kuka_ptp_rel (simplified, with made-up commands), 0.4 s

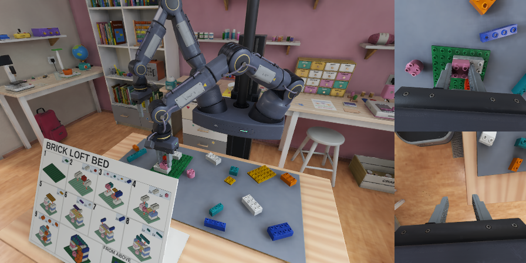R joints 49 7 3 122 -24 39 -118, 260 -441 130, 0 0 -100, 100 -1 0, 45. L joints -43 79 -7 54 -10 61 46, 494 -188 57, 0 0 -100, -1 -100 0, 30. Torso joints 541. Base. Camera 993 162 557, -79 -33 -51, -39 92 0

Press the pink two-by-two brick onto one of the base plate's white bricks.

R: PTP_REL {A1 -0.01, A2 0.02, A3 0.02, A4 -0.10, A5 0.03, A6 0.10, A7 -0.01}
L: PTP_REL {A1 0.40, A2 1.60, A3 -0.11, A4 -0.12, A5 -0.06, A6 -0.58, A7 -0.07}
L: GRIP(0.2)
